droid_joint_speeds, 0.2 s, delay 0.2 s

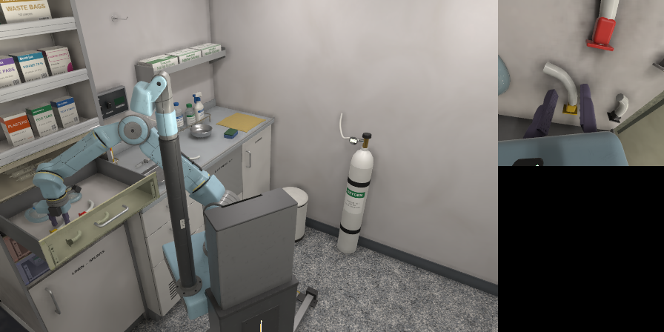R joints -47 40 29 86 -40 70 -90, 301 511 1056, -1 -1 -100, -47 -88 1, 36. Torso joints 580. Base. Camera -859 368 1840, 77 -40 -50, -46 -89 -1

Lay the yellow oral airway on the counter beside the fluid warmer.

[0.00, 0.00, 0.00, -0.01, 0.00, 0.00, 0.00, 0.50, 0.000, 0.000, 0.000, 0.00]
